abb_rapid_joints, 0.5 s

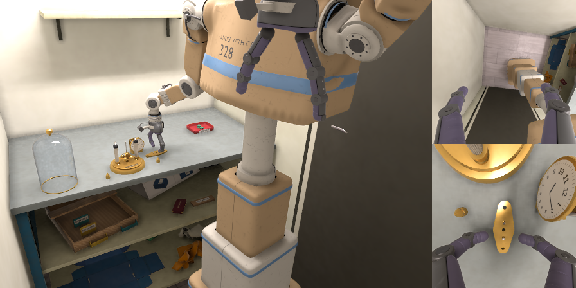R joints -13 16 80 57 -41 -65 51, 17 -609 824, 0 0 -100, -6 -100 0, 48, tips 0 -34 134, 0 31 131. L joints 149 37 -123 109 -84 44 -120, 332 307 1368, 0 0 -100, 0 -100 0, 126, tips 0 75 146, 0 -74 147. Torso joints 732. Base. Camera 705 601 1507, -60 -68 -43, -76 65 4
T_ROB_R: MoveAbsJ [-13.3,16.0,79.9,57.0,-40.6,-65.0,51.2], vmax, fine, tool0;
T_ROB_R: g_MoveTo 48.2;
T_ROB_R: Set_thumb [0.0,-33.8,133.9];
T_ROB_R: Set_index [0.0,31.0,131.4];
T_ROB_L: MoveAbsJ [149.4,37.1,-123.3,108.8,-84.0,44.4,-119.9], vmax, fine, tool0;
T_ROB_L: g_MoveTo 126.1;
T_ROB_L: Set_thumb [0.0,74.5,146.0];
T_ROB_L: Set_index [0.0,-74.0,146.6];
Set_torso [731.7];
Set_base [0.0,0.0,0.0];

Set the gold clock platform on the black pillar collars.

T_ROB_R: MoveAbsJ [-13.0,18.6,75.6,48.0,-34.4,-58.3,47.8], vmax, fine, tool0;
T_ROB_R: g_MoveTo 50.0;
T_ROB_R: Set_thumb [0.0,-33.4,132.0];
T_ROB_R: Set_index [0.0,33.8,132.0];
Set_base [0.1,0.0,0.0];
